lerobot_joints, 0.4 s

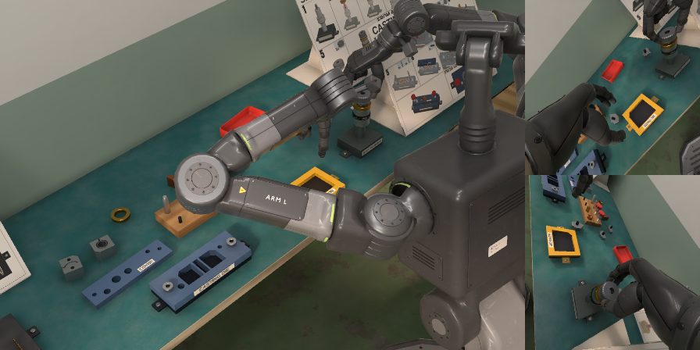R joints 107 48 -77 111 96 -69 9, 476 -104 158, 0 0 -100, 56 83 0, 33, tips 16 22 124, 24 69 126, 7 70 125, -10 43 56, -22 42 51. L joints 119 49 -70 138 -93 98 -100, 366 135 193, 0 0 -100, -99 14 0, 58, tips 15 -10 125, 24 -83 126, 6 -83 125, -10 -40 66, -22 -39 60. Torso joints 181. Base. Camera -557 860 1108, 64 -41 -65, -57 -82 -5
{"right_j1.pos": 107.3, "right_j2.pos": 47.9, "right_j3.pos": -76.6, "right_j4.pos": 110.7, "right_j5.pos": 96.1, "right_j6.pos": -69.4, "right_j7.pos": 9.2, "right_grip.pos": 35, "right_thumb_x.pos": 16.3, "right_thumb_y.pos": 21.5, "right_thumb_z.pos": 124.3, "right_index_x.pos": 24.3, "right_index_y.pos": 69.5, "right_index_z.pos": 125.7, "right_middle_x.pos": 6.6, "right_middle_y.pos": 70.3, "right_middle_z.pos": 125.0, "right_ring_x.pos": -10.5, "right_ring_y.pos": 43.0, "right_ring_z.pos": 55.8, "right_little_x.pos": -22.1, "right_little_y.pos": 42.0, "right_little_z.pos": 50.7, "left_j1.pos": 118.6, "left_j2.pos": 49.1, "left_j3.pos": -70.0, "left_j4.pos": 137.9, "left_j5.pos": -92.8, "left_j6.pos": 97.8, "left_j7.pos": -100.1, "left_grip.pos": 60, "left_thumb_x.pos": 15.2, "left_thumb_y.pos": -10.2, "left_thumb_z.pos": 124.6, "left_index_x.pos": 23.8, "left_index_y.pos": -83.1, "left_index_z.pos": 125.6, "left_middle_x.pos": 6.3, "left_middle_y.pos": -83.0, "left_middle_z.pos": 125.3, "left_ring_x.pos": -10.0, "left_ring_y.pos": -40.0, "left_ring_z.pos": 66.4, "left_little_x.pos": -21.6, "left_little_y.pos": -39.4, "left_little_z.pos": 60.0, "t1.pos": 180.7, "forward.pos": 0.0, "left.pos": 0.0, "turn_left.pos": 0.0}

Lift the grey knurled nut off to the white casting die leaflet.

{"right_j1.pos": 100.9, "right_j2.pos": 42.0, "right_j3.pos": -68.6, "right_j4.pos": 96.7, "right_j5.pos": 113.5, "right_j6.pos": -80.5, "right_j7.pos": -31.1, "right_grip.pos": 19, "right_thumb_x.pos": 17.7, "right_thumb_y.pos": 49.3, "right_thumb_z.pos": 115.5, "right_index_x.pos": 21.8, "right_index_y.pos": 53.3, "right_index_z.pos": 121.3, "right_middle_x.pos": 6.1, "right_middle_y.pos": 56.1, "right_middle_z.pos": 120.0, "right_ring_x.pos": -10.7, "right_ring_y.pos": 43.3, "right_ring_z.pos": 55.6, "right_little_x.pos": -21.7, "right_little_y.pos": 41.9, "right_little_z.pos": 50.7, "left_j1.pos": 118.0, "left_j2.pos": 42.1, "left_j3.pos": -71.8, "left_j4.pos": 133.8, "left_j5.pos": -95.9, "left_j6.pos": 97.5, "left_j7.pos": -98.9, "left_grip.pos": 61, "left_thumb_x.pos": 15.3, "left_thumb_y.pos": -9.9, "left_thumb_z.pos": 124.6, "left_index_x.pos": 23.8, "left_index_y.pos": -82.5, "left_index_z.pos": 125.6, "left_middle_x.pos": 6.1, "left_middle_y.pos": -83.3, "left_middle_z.pos": 125.3, "left_ring_x.pos": -10.0, "left_ring_y.pos": -40.2, "left_ring_z.pos": 66.1, "left_little_x.pos": -21.1, "left_little_y.pos": -39.1, "left_little_z.pos": 59.4, "t1.pos": 180.4, "forward.pos": -0.1, "left.pos": 0.0, "turn_left.pos": 0.0}
